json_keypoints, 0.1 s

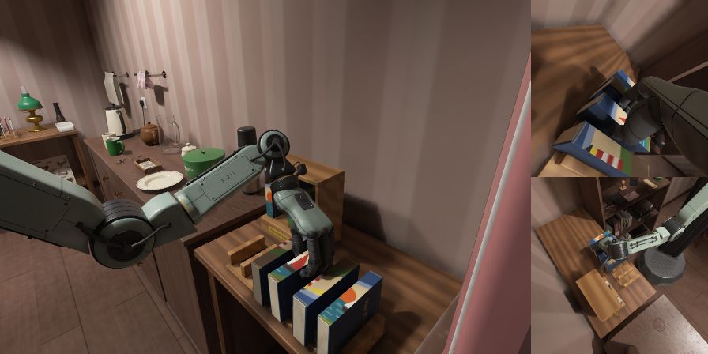R 538 -410 92, -16 5 -99, -40 -92 1, 27, tips 21 34 149, 27 81 150, 5 81 150, -16 79 146. Camera 52 -573 525, 81 42 -40, 44 -90 -6
{"arm": {"points": [556.9, -416.5, 210.4, 547.2, -388.2, 91.8, 528.2, -431.7, 92.5], "thumb": [21.0, 34.3, 148.7], "index": [27.1, 81.1, 149.9], "middle": [5.4, 80.5, 149.7], "ring": [-16.1, 79.4, 146.0]}}

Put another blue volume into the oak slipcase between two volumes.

{"arm": {"points": [551.0, -409.0, 228.2, 546.0, -394.0, 108.1, 532.8, -423.9, 109.4], "thumb": [22.9, 72.3, 133.7], "index": [26.3, 57.0, 141.9], "middle": [5.9, 69.4, 145.5], "ring": [-15.5, 73.1, 144.3]}}
